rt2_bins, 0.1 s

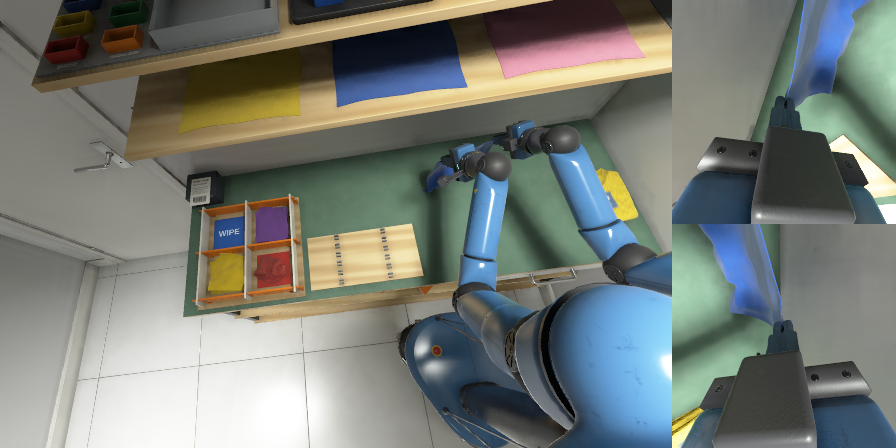R 668 -40 218, 64 17 -74, 72 19 67, 2. L 623 129 218, 64 17 -75, -72 -19 -67, 2. Base. Camera 113 432 1044, 39 6 -92, -10 -99 -11

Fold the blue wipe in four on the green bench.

0 121 127 121 128 128 128 243 121 126 121 128 128 128 248 128 128 128
